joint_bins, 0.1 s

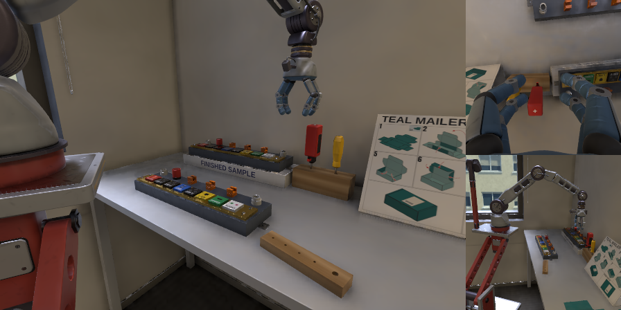R joints 80 45 76 1 60 -105, 347 -657 278, 2 2 -100, 91 41 2, 56, tips 18 -35 146, 18 36 147, -18 36 147, -18 -36 146. Torso joints 513. Camera -221 -188 324, 88 -39 -25, -41 -91 -1

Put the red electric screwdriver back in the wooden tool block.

done
